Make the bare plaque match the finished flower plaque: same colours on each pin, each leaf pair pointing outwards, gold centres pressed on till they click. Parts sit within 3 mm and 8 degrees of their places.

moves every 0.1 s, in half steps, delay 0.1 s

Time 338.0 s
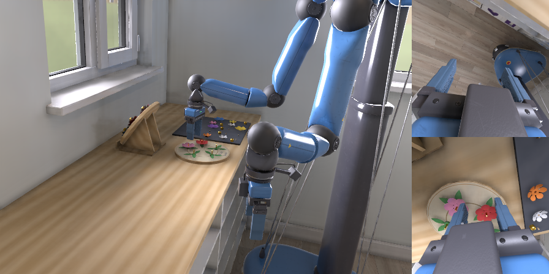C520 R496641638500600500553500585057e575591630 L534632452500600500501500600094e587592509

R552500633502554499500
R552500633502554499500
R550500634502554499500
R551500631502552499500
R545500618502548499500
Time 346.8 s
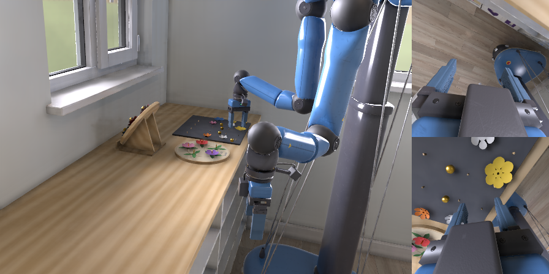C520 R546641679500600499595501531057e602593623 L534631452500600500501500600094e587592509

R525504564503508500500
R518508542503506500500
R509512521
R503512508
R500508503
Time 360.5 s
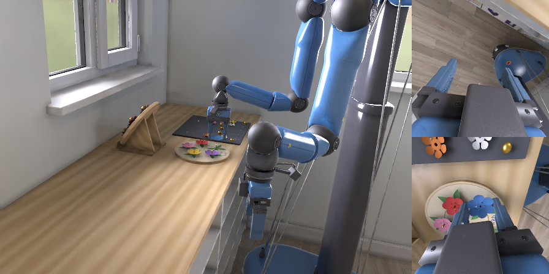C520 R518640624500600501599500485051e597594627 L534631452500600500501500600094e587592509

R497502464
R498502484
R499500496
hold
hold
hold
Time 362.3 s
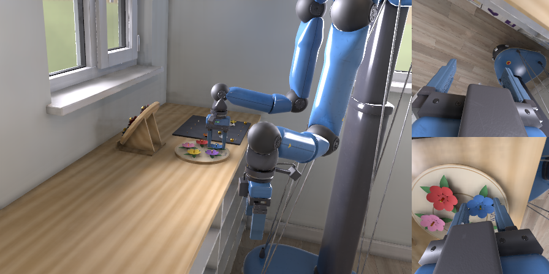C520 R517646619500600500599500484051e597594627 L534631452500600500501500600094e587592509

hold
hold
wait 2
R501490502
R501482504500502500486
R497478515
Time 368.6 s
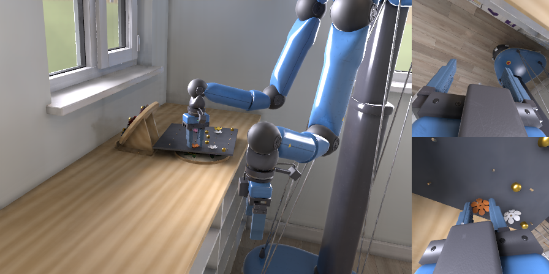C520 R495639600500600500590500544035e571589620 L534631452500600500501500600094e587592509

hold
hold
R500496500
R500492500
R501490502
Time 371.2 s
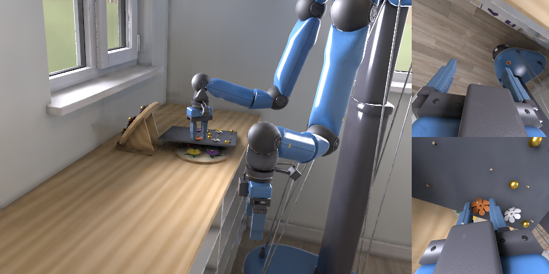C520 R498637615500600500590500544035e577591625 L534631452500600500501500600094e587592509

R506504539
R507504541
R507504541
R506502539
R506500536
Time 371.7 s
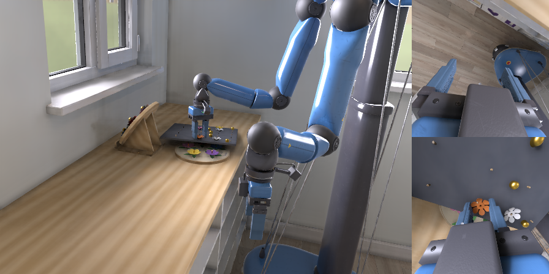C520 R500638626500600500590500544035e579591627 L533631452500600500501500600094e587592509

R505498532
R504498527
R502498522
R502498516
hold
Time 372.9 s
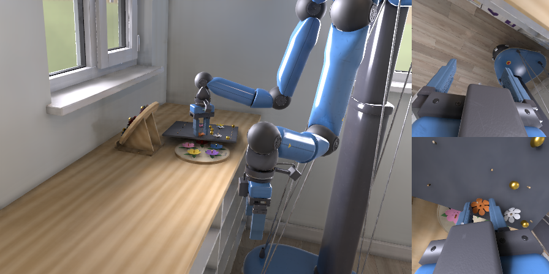C520 R500638634500600500590500544035e579592629 L533632452500600500501500600094e587592509

R499500521
R497500525
R497502528
R497504531
R496504534
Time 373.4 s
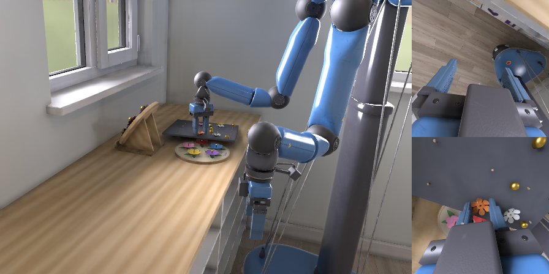C520 R500640641500600500590500544035e578591630 L533631452500600500501500600094e587592509

R495504535
R495506535
R495506535
R495506535
R495506535
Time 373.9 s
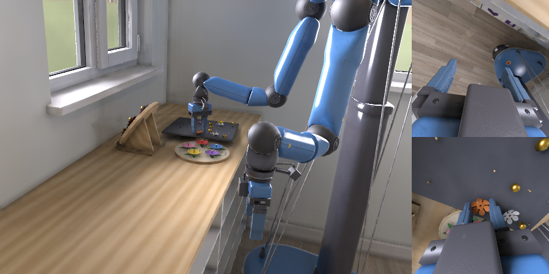C520 R498642651500600500590500544035e575591633 L533631452500600500501500600094e587592509

R495506532
R497508531
R495508529
R497506525
R497506522
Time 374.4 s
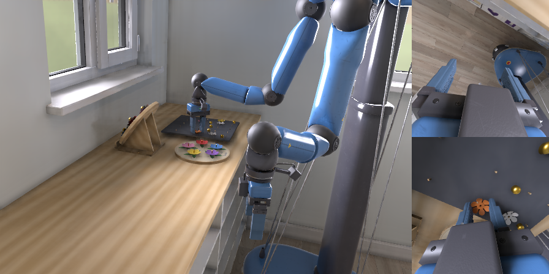C520 R497645659500600500590500544035e573590635 L533631452500600500501500600094e587592509

R499508518
R500508516
R502506512
R501502507
R500500503
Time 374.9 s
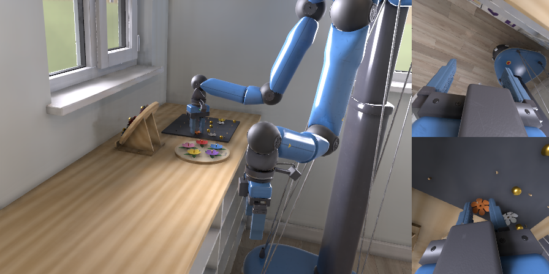C520 R496647663500600500590500544035e572589636 L533631452500600500501500600094e587592509

R500500503
hold
R500498500
hold
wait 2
R502498499502500503500
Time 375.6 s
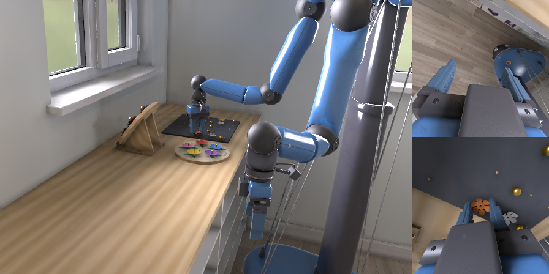C520 R496648663500600500590500544035e572589637 L533631452500600500501500600094e587592509

R502498499505500509500
R502498499507500515500
R502498499509500518500
R502498499512500518500
R502498499512500518500
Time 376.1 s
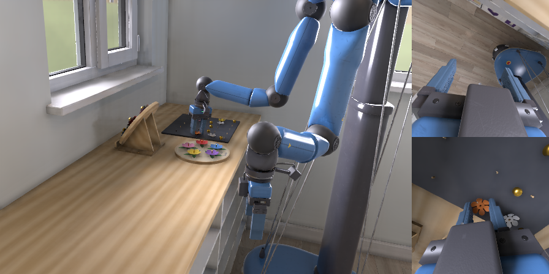C520 R496648663487599508589508544035e580592633 L534631452500600500501500600094e587592509

R502498499509498518500
R503496500507498515500
R501496502505500509500
R500498500504502505500
hold
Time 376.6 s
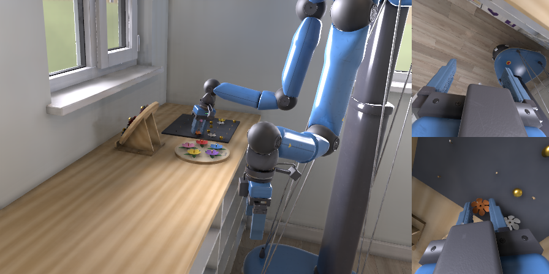C520 R497647663476596513588516545035e587593631 L534631452500600500501500600094e587592509

hold
hold
R502498499
R504494499
R504488499498500497500
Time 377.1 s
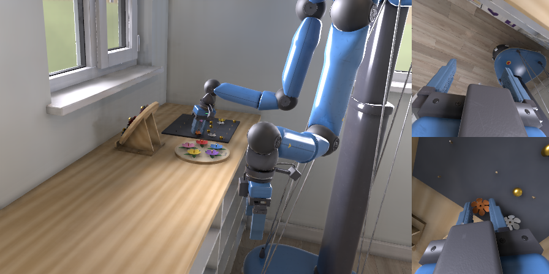C520 R497647663476596514588515545035e587593631 L534632452500600500501500600094e587592509

R502484499494500492500
R498482501490500485500
R498486501488500476500 L500500500
R497486502487500474500
R498486501487500477500
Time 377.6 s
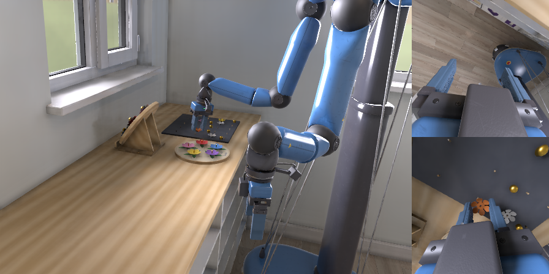C520 R497643663492600505590505544035e577591634 L534632452500600500501500600094e587592509

R500490500490500485500
R500496500495500491500
R502498499
R500498500499500498500
hold
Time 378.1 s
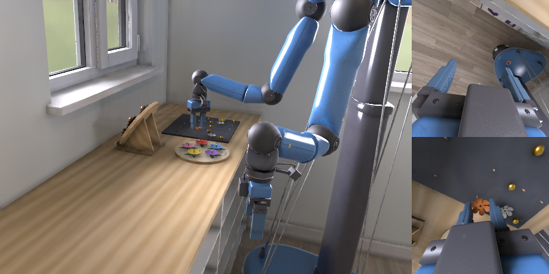C520 R497642663500600500590500544035e572589636 L534632452500600500501500600094e587592509

hold
hold
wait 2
R502500499
hold
R500500500
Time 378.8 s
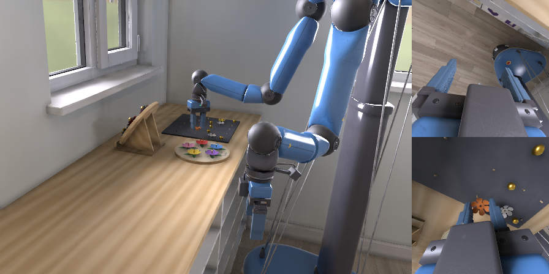C520 R497642663500600500590500544035e572589636 L534632452500600500501500600094e587592509

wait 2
R500492487
R499486473501500502500
R499488447
R497494423502500503500
R496498396505500503500
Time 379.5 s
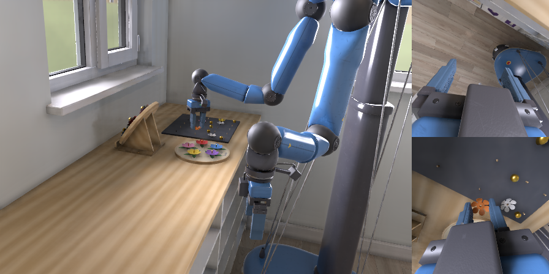C520 R496640654499600501590500544035e575590633 L534631452500600500501500600094e587592509

R496498376504500505500
R495500366504498505500
R494500364504498505500
R495500371504500505500
R495500384
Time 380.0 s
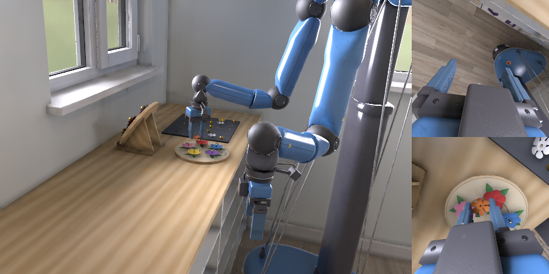C520 R495639620495600507589502545035e577591624 L534632452500600500501500600094e587592509

R496500408500500503500
R496498434501500504500
R499500463
R499500483
hold
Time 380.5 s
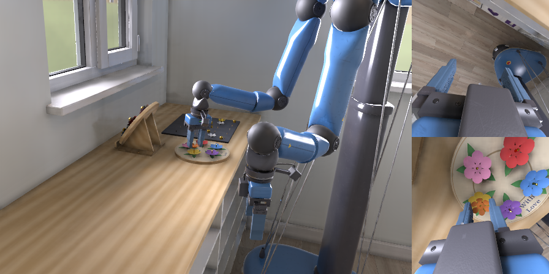C520 R495640601492599508589503545035e575590620 L534632452500600500501500600094e587592509

hold
hold
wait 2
R500506500
R501512502
R501512502
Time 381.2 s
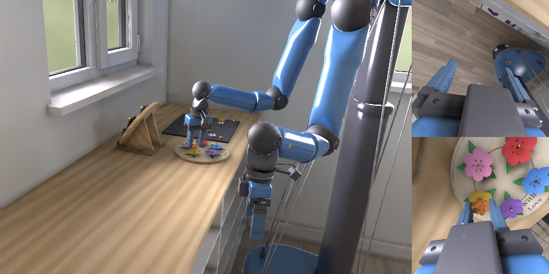C520 R494640600492599508589503545035e575590620 L534632452500600500501500600094e587592509

R500512500
R500512500
R500510500
R500508500
R500506500500500500510
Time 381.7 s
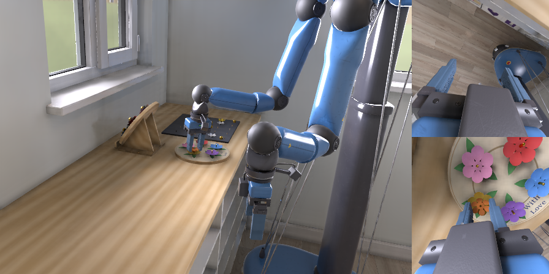C520 R494644600492599508589503545035e575590620 L534632452500600500501500600094e587592509

R500504500500500500505
hold
hold
hold
hold
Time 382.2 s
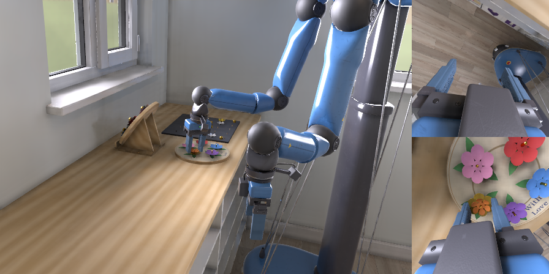C520 R494644600492599508589503545040e575590620 L534632452500600500501500600094e587592509

hold
hold
R501490502
R501482504500500500476
R502484516
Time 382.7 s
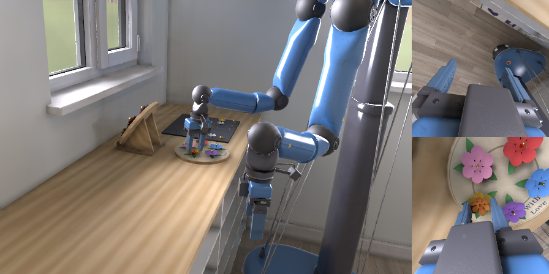C520 R494642601492599508589504545040e575590620 L534632452500600500501500600094e587592509

R503490533
R505494557499502498500
R508498581498504497500
R510500602498504497500
R511500614498504497500
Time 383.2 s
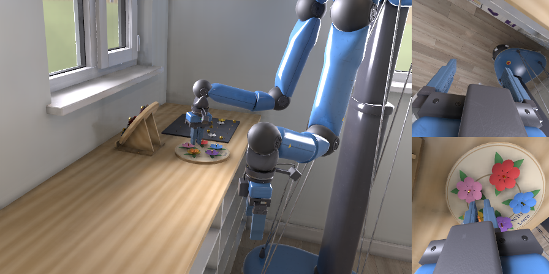C520 R496641619494600506590503543016e578591625 L534632452500600500501500600094e587592509

R512500621498506497500
R512500624
R512500624499504498500
R512500624498506497500
R512498624498506497500
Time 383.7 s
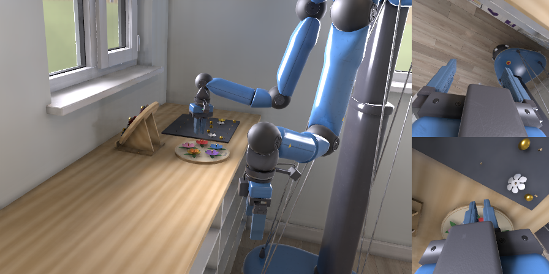C520 R499641652496600503592502538016e578591632 L534632452500600500501500600094e587592509

R510498622499504496500
R510500622499504496500
R509500621499504498500
R509498608499504498500
R508498591500504497500
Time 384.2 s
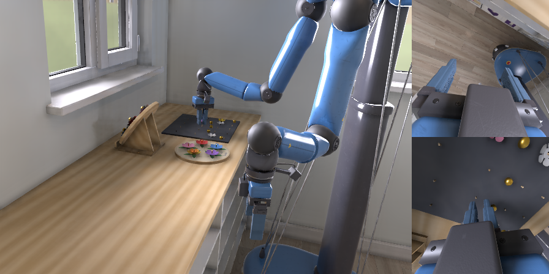C520 R502641685499600500594501534016e571588644 L534632452500600500501500600094e587592509

R504504566
R502508544500502500500
R502512522
R501512507
R500510500
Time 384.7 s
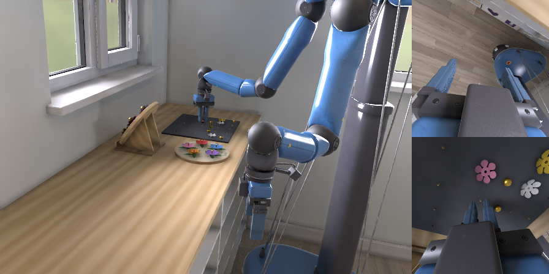C520 R503644695500600500594500533016e568586649 L534632452500600500501500600094e587592509

R500502500
hold
hold
hold
R500506500
R500512500
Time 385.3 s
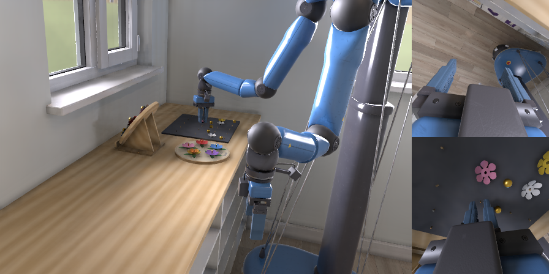C520 R503645695500600500594500533016e568586649 L534632452500600500501500600094e587592509

R501516502
R501516502
R500514500
R500512500
R500506500
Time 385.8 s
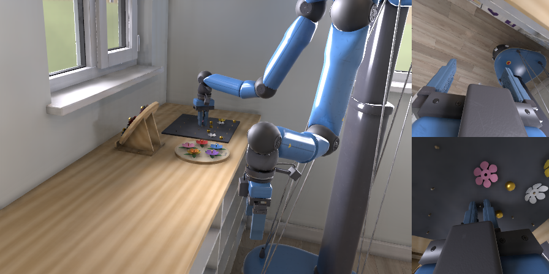C520 R503649696500600500594500533016e568586649 L534632452500600500501500600094e587592509

hold
R502500499500500500484
hold
R500500500
hold
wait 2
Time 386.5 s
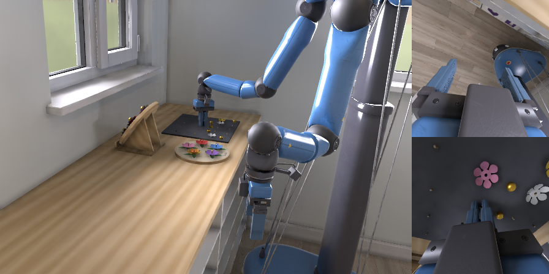C520 R503649695500600500594500533003e568586649 L534632452500600500501500600094e587592509

hold
R504500499
R508500497
R516498495
R523498494
R528498493
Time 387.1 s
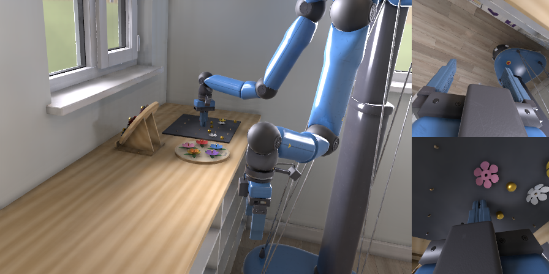C520 R505649695500600500594500533003e571587647 L533632452500600500501500600094e587592509

R531498491
R533498489
R531500491
R527498492
R525498493
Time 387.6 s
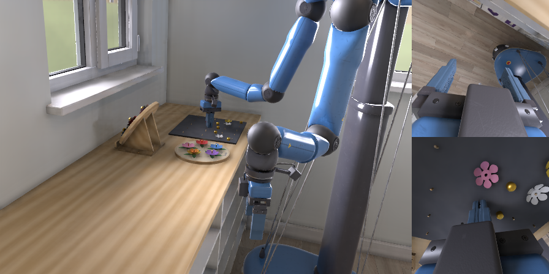C520 R513649693499600500594501533003e577590643 L534632452500600500501500600094e587592509

R519498495
R512500496499500498513
hold
hold
hold
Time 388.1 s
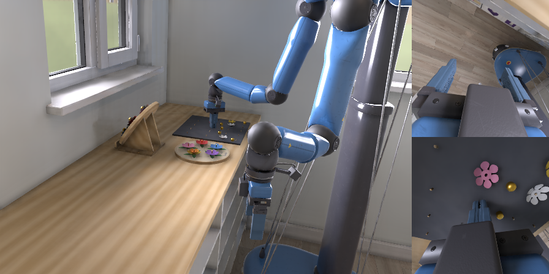C520 R516649692500600500594500533003e579590642 L534632452500600500501500600094e587592509

hold
R501498502
hold
hold
hold
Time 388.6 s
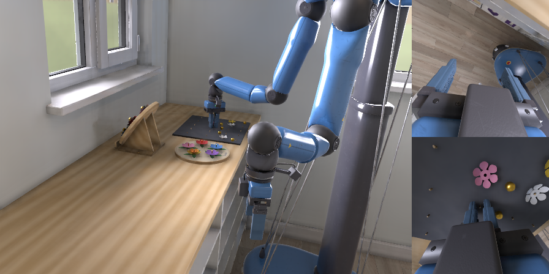C520 R516649692500600500594500533016e579590642 L534632452500600500501500600094e587592509

R499490498
R500480500
R500474500
R501474502500498500526
R499482506500488500500
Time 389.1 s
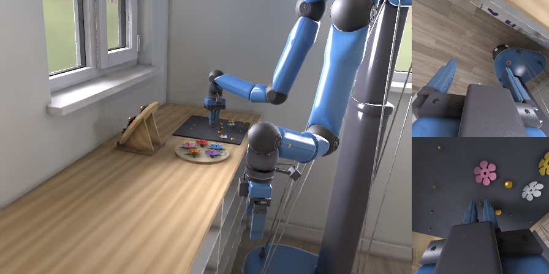C520 R516644692500600500594500534016e579590642 L534632452500600500501500600094e587592509

R499492511500478500500
R501498520500462500500
R500500528500446500500
R499500534500434500500
R500500538500426500500
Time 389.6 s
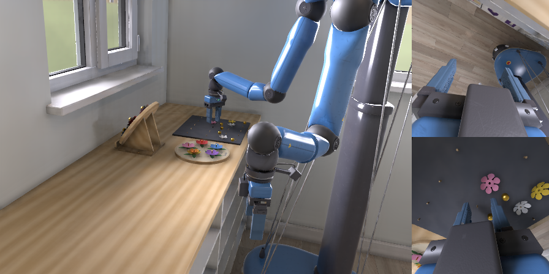C520 R516643698500600500573500569042e576589646 L534632452500600500501500600094e587592509

R500500538502426499500
R499500534503432500500
R498498527501444502500
R501498520500460500500
R502500512500478500500
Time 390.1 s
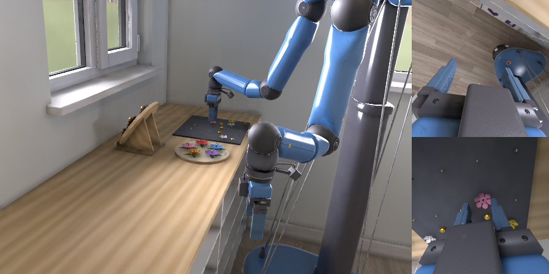C520 R516643706500600500524500597042e574587651 L534632452500600500501500600094e587592509

R501502504500490500500
hold
hold
hold
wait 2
R500512500
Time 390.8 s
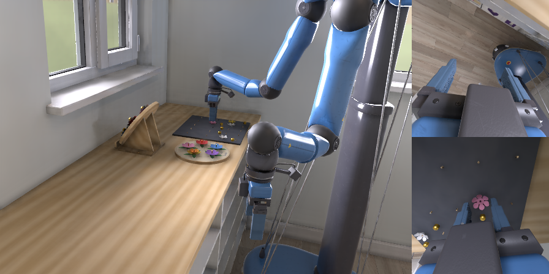C520 R516644707500600500519500598042e573587651 L534632452500600500501500600094e587592509

R500524500500498500500
R500522500
R500512500
R500506500
hold
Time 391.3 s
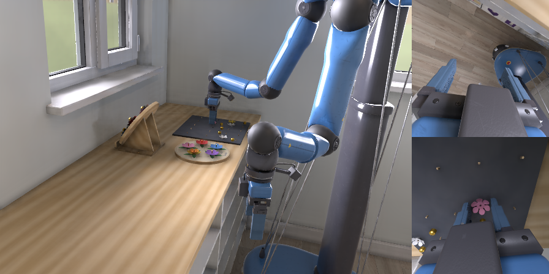C520 R516648707500600500519500598042e573587651 L534632452500600500501500600094e587592509

hold
R501498502500500500490
hold
R500500500
hold
hold
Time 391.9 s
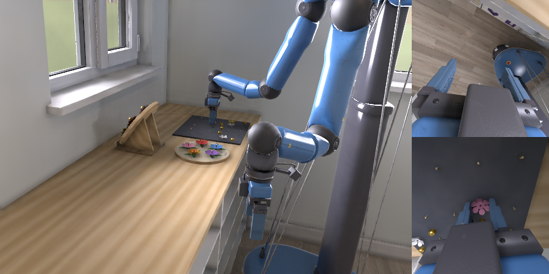C520 R516648707500600500519500598035e573587651 L534632452500600500501500600094e587592509

hold
R502490499500500500496
R501480494
R499468483500498500500
R498460466500496500500
R497468438500494500500
